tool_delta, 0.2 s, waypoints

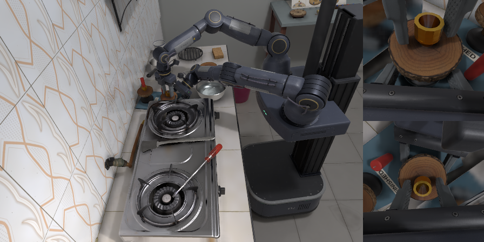R -164 832 1104, 0 100 0, 77 0 -64, 42. L -158 905 1108, -73 52 -45, -53 0 85, 73. Base. Camera 932, -8 69 72, 99 11 0

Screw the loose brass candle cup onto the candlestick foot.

R500500500500500487500 L500500500500500500490 B500500500
